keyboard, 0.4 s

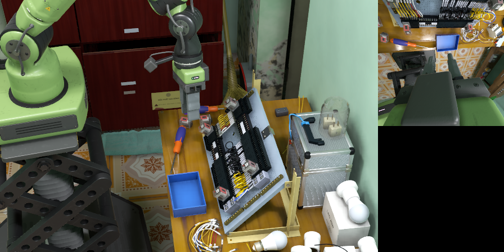R -19 997 1148, 3 97 -24, 34 -24 -91, 33. Camera 1212, -2 67 74, 100 2 0

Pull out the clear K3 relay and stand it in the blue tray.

> d21 f37 w50 i10 e5 l9
